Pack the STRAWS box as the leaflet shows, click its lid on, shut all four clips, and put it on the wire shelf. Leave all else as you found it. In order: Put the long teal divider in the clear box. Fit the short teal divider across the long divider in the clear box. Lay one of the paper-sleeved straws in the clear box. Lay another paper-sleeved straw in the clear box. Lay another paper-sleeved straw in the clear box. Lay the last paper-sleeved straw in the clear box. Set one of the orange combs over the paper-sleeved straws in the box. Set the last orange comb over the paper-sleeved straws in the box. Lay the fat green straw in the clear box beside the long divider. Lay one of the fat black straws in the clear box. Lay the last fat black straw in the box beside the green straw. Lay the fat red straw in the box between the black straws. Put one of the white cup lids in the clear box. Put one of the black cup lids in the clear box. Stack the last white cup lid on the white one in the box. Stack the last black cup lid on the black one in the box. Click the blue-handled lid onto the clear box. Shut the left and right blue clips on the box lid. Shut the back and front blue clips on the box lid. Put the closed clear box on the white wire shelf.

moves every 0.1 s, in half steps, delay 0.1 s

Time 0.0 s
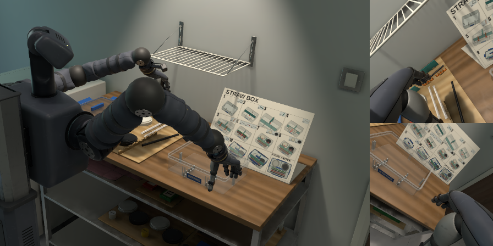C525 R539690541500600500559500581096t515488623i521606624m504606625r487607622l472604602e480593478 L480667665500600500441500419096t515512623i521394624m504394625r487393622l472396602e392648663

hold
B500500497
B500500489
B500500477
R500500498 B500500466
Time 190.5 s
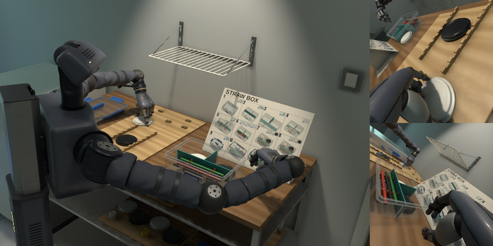C525 R576698577484587547470450581026t515526624i524567625m506567625r490540566l478539559e528677497 L457722720500600501449500586066t515507624i515396624m507457574r490459566l478461560e395664687

Lt500497501r500500499
hold
Lm500500499l501500499
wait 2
L500500502
L500496502
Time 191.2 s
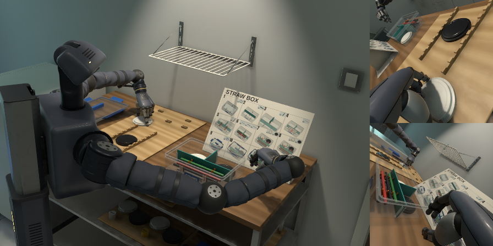C525 R576698577484587547470450581026t515526624i524567625m506567625r490540566l478539559e528677497 L457722720500600500449500586066t515508624i515397625m507457572r490459565l479461558e395664687

L500492500
L498486500
L498472498e494480501
L500454496e492474501
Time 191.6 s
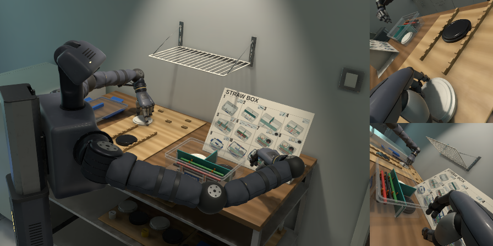C525 R576698577484587547470450582026t515526624i524567625m506567625r490540566l478539559e528677497 L457720720500600500449500586066t515508624i515397625m507457572r490459565l479461558e394662687

L506434485
L511422469
L520432444
L529452421
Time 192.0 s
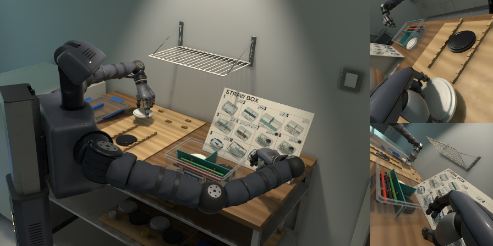C525 R576698577484587547470450581026t515526624i524567625m506567625r490540566l478539559e528677497 L459705715500600501449500586066t515508624i515397625m507457572r490459565l479461558e390657687

L534476409
L536492405
L537500401e486498500
L537500401e496496502
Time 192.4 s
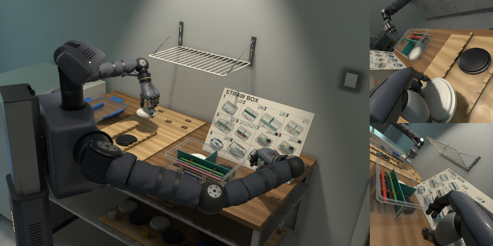C525 R576698577484587547470450581026t515526624i524567625m506567625r490540566l478539559e528676497 L466701695500600501449499586066t515508624i515397625m507457572r490459565l479461558e385657687

L539500404e508500499
L542500406e518502502
L550500409e530498501
L554500411e542496503
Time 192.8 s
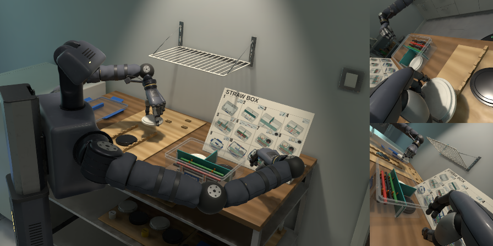C525 R576698577484587547470450581026t515526624i524567625m506567625r490540566l478539559e528677497 L476701671500600501449499586066t515508624i515397625m507457572r490459565l479461558e389657687

L560500414e550498501
L563500418e563498499
L570500425e571498496
L576498430e579494490
